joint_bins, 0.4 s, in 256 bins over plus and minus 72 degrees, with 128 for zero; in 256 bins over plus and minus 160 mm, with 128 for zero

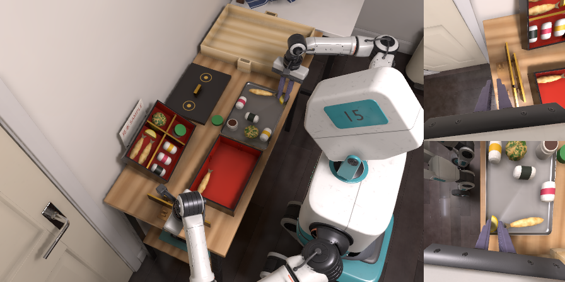R joints 76 90 -75 113 -82 87 -59, 359 -412 26, 2 14 -99, 99 -13 0, 19. L joints 67 52 -49 113 -111 103 48, 502 262 94, 34 -1 -94, -3 -100 0, 15. Torso joints 271. Camera 168 577 1294, 25 -46 -85, -90 -43 -3

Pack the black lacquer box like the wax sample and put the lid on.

130 127 131 129 129 133 132 37 128 128 128 128 128 128 128 29 128
